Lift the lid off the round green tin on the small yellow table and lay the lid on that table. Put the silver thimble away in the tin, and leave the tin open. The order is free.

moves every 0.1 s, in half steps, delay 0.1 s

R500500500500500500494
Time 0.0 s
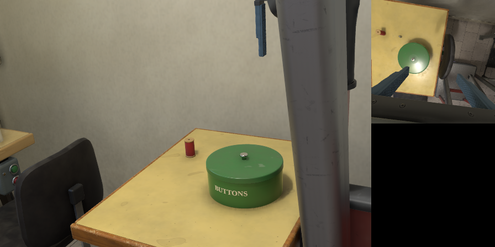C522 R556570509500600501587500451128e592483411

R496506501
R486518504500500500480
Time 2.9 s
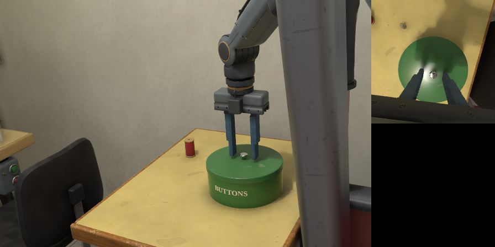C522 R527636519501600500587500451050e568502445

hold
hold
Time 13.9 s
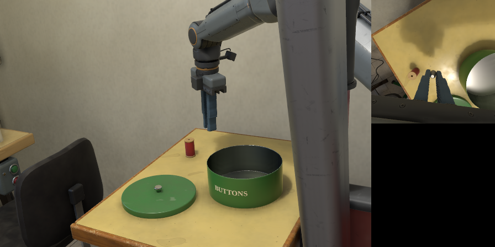C522 R509632559498600506543506410016e558528467

R544498405493500496500
R544500407
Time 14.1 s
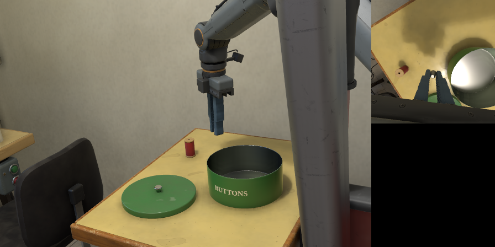C522 R514632548499600504543504410016e561519461

R544500407494500498500
R544502407494500498500
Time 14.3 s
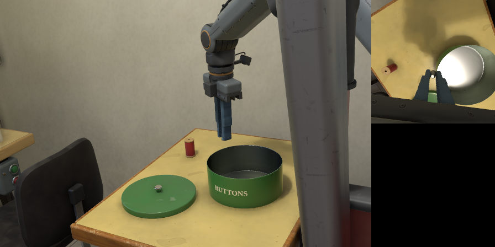C522 R519632538499600502543503410016e564512455

R540504412
R535504423
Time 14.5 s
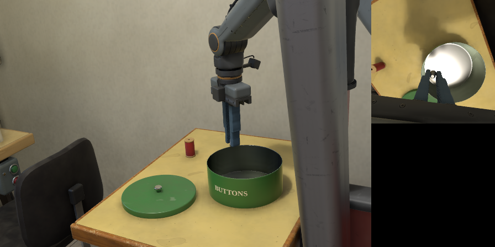C522 R523633528500600501543502410016e567506449

R525506443
R517508463
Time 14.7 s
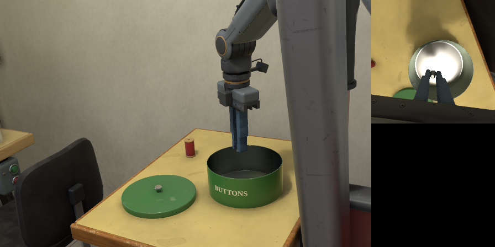C522 R526633521500600501543501410016e569502445

R508506481
hold
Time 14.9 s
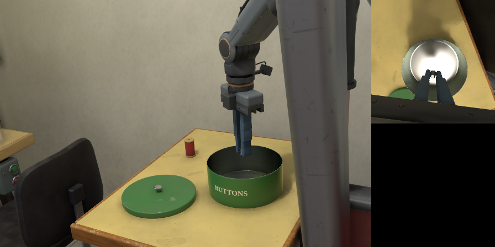C522 R527634519500600501543501410016e569501444

R500500500
hold
R500502500
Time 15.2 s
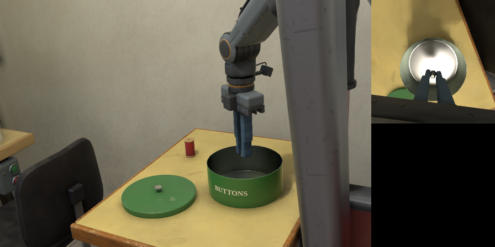C522 R527634519500600501543501410016e569501444

R500512500
R500526500
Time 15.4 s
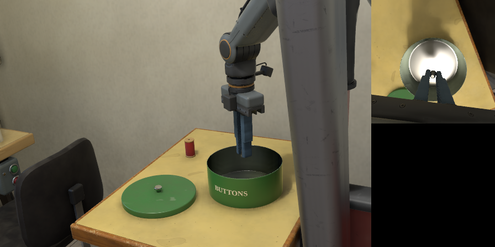C522 R527635519500600501543501410016e569502444

R500544500
R500558500
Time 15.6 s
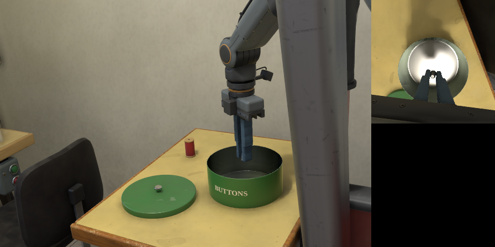C522 R527640519500600501543500410016e568504446

R502566501
R502564501
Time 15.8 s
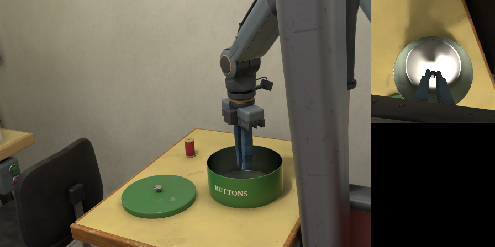C522 R527647519500600500543500410016e566507450

R500550500
R500536500
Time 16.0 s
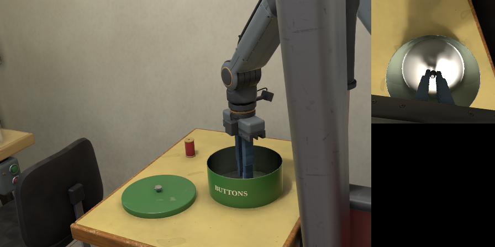C522 R527653519500600500543500410016e565509452

R500524500
R500516500500500500529
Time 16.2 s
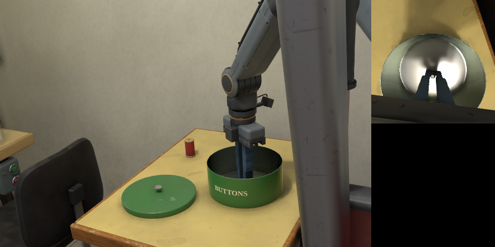C522 R527656519500600501543501410016e564511453

R500508500
hold
